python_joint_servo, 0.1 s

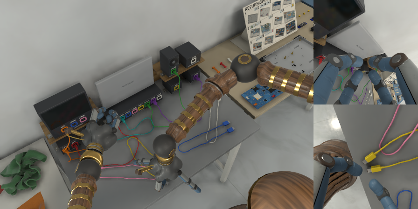R joints -10 82 -103 90 -99 77 -18, 470 278 70, 0 0 -100, 50 -87 0, 26, tips 0 -22 163, 146 0 157, 0 23 162, -145 0 159. L joints 82 95 -115 112 51 12 -130, 746 373 299, 78 -58 -25, 38 11 92, 25, tips 0 22 179, 22 0 179, 0 -22 179, -22 0 179. Torso joints 351. Base. Camera 87 520 1184, 52 -31 -80, -56 -83 -5
right.servo_j([-0.172, 1.425, -1.802, 1.575, -1.729, 1.342, -0.308])
right.gripper.move(0.026)
right.move_thumb(0.000, -0.022, 0.163)
right.move_index(0.146, 0.000, 0.157)
right.move_middle(0.000, 0.023, 0.162)
right.move_ring(-0.145, 0.000, 0.159)
left.servo_j([1.439, 1.656, -2.002, 1.950, 0.883, 0.218, -2.265])
left.gripper.move(0.025)
left.move_thumb(0.000, 0.022, 0.179)
left.move_index(0.022, 0.000, 0.179)
left.move_middle(0.000, -0.022, 0.179)
left.move_ring(-0.022, 0.000, 0.179)
torso.move(0.351)
base.move(0.000, 0.000, 0.000)

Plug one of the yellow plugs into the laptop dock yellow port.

right.servo_j([-0.186, 1.414, -1.803, 1.527, -1.728, 1.336, -0.314])
right.move_middle(0.000, 0.023, 0.163)
right.move_ring(-0.147, 0.000, 0.157)
left.servo_j([1.438, 1.657, -2.003, 1.949, 0.883, 0.219, -2.264])
left.move_thumb(0.000, 0.022, 0.178)
left.move_index(0.022, 0.000, 0.178)
left.move_middle(0.000, -0.023, 0.179)
